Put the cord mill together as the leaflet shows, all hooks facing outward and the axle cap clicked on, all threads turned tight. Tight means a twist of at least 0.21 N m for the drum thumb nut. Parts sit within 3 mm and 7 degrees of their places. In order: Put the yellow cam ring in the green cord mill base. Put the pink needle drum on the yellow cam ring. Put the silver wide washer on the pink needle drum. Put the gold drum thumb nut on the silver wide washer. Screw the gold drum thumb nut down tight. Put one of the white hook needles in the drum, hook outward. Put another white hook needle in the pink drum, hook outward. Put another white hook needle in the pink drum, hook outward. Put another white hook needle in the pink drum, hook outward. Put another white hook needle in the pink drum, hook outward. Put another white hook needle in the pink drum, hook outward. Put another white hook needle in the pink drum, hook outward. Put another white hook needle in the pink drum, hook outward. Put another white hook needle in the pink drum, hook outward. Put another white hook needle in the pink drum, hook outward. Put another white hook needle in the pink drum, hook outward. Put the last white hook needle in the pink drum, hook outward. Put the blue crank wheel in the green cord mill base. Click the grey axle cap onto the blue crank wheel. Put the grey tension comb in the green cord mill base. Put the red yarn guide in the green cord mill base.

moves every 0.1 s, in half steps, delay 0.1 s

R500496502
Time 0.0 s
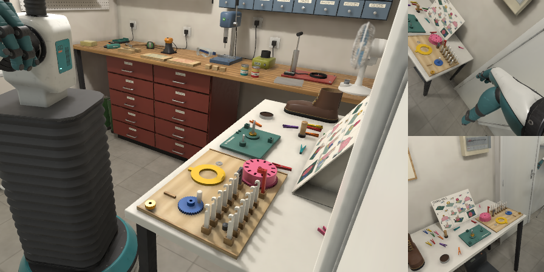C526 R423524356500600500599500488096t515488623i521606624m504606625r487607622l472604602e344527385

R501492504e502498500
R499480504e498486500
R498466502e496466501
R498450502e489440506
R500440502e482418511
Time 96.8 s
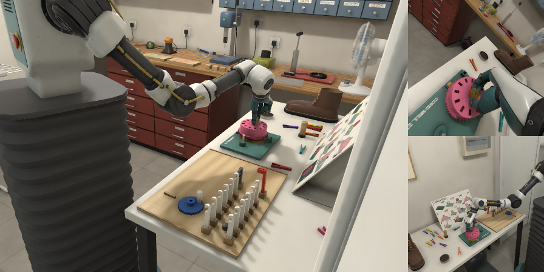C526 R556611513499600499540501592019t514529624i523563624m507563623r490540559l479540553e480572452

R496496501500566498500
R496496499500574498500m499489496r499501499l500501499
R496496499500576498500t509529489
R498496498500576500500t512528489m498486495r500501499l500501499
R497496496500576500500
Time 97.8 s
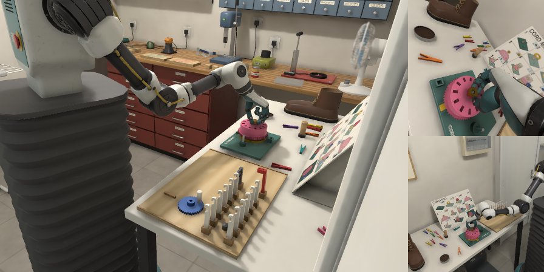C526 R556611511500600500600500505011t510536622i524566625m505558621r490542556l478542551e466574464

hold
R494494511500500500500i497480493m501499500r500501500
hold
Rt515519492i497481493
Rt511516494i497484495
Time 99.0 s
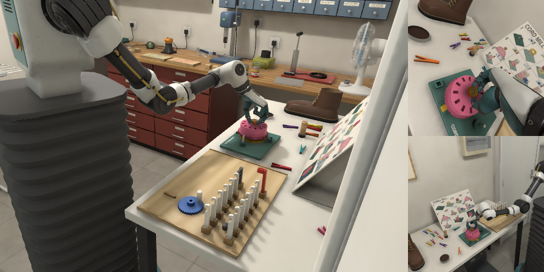C526 R555610512500600500600500503035t512524623i524577625m506570624r490542558l479540553e466574465

Rt503495501i500498500m501508502r500500504
Rm500500501r500499503l500500503
R499496494r500500502
R499496492r500500502l501500502
Rr500500502
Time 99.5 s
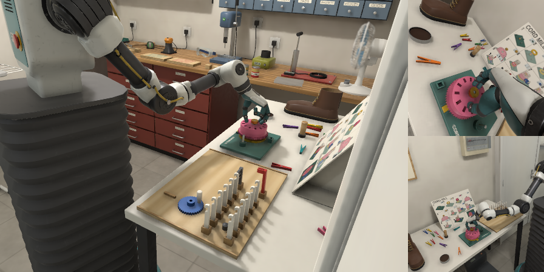C526 R555611512499600500600501503042t515518624i524575625m506575626r490541563l478539557e466574464

Rr500500502l501500502
hold
Rr500499501l500500501
Rr500499501
R498490500
R498476498
R498464500
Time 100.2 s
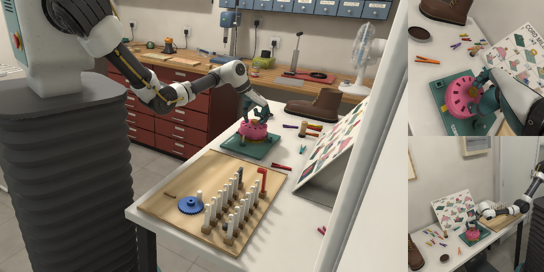C526 R555610511499600500600501503042t515518624i524575625m506575626r490540566l479539559e467574464

R496458501
R496464501
hold
hold
hold
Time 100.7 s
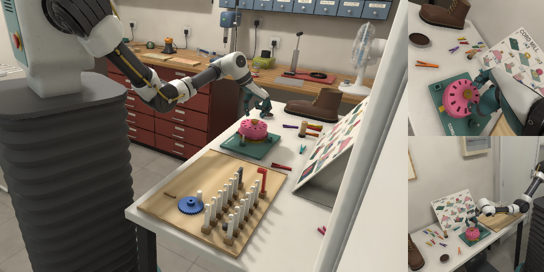C526 R555603511499600500600501503042t515518624i524575625m506575626r490540566l479539559e467573465

R498496500
hold
R496494503
R497496505
hold
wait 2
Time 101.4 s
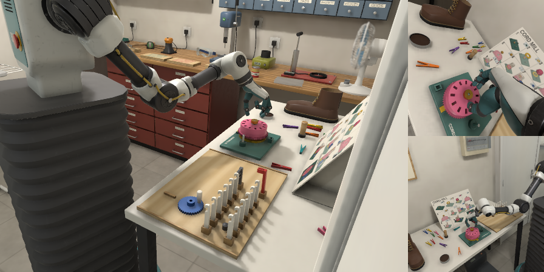C526 R555603512499600500600501503042t515518624i524575625m506575626r490540566l479539559e467573466

Ri500501500
Rt500495501i498507501m499492496
Rt500484502i496517502m499478483
Rt501476500i494525499m500470462
Rt501477498i495522497m500479461
Rt500484497i495514496m501490471
Rt500491498i497506498m501499486
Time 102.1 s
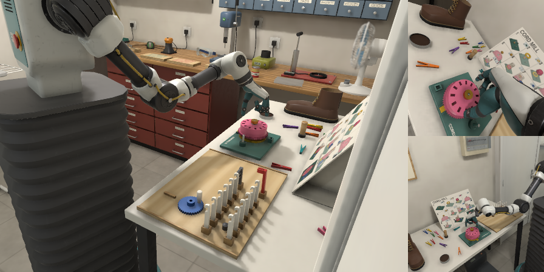C526 R555603512499600500600501503064t515494624i518602625m506545585r490540566l479539559e467573466

Rm501499492
hold
Rt500502501i500498501m500500498
R495496493t500518502i500481502
R495494481498504500500t500517502i500482502
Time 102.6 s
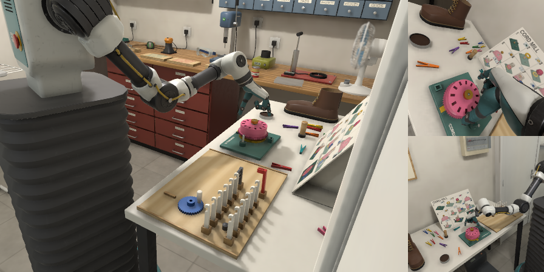C526 R555603512499600500600501503070t515489623i515604624m506543574r490540566l479539559e467573466

R492494455496508501500t500513500i500486500
R490494431494510501500t500508499i500489500
R485494407494514501500t500510500i500488500
R483494393492516503500t500514500i500488500
R482494385492518503500t500512500i500488500
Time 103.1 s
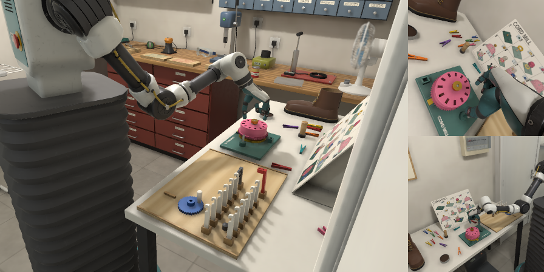C526 R553602496499600497600501495035t515511625i515578626m506544574r490540566l479539559e465579456

R483494383491518504500t500509500i500490500
R483494383490518502500t500509500i500495500
R483494383490518502500t500499500
R483494383490520502500t501508498i501489497m500500498r500500499l500500499
R483492383491520504500t500504500i500498500m499500500r500500501l501500500
